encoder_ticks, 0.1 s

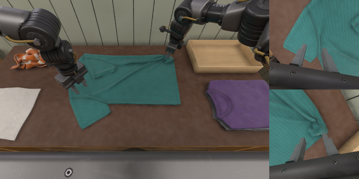R joints 95 16 -113 63 -63 0 -103, 707 -210 107, 29 -2 -96, 85 -45 27, 43. L joints 106 36 -115 124 -71 3 51, 439 248 132, -1 1 -100, 83 -55 -1, 39. Torso joints 732. Base. Head 0 57. Camera 120 0 614, 54 0 -84, 0 -100 0
3132,2230,765,2766,1331,2053,872,43,3258,2460,739,3455,1245,2083,2633,39,732,0,0,2048,2047,2700

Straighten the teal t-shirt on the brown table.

3117,2238,791,2761,1326,2035,958,46,3256,2461,743,3493,1238,2082,2703,39,732,0,0,2048,2047,2700
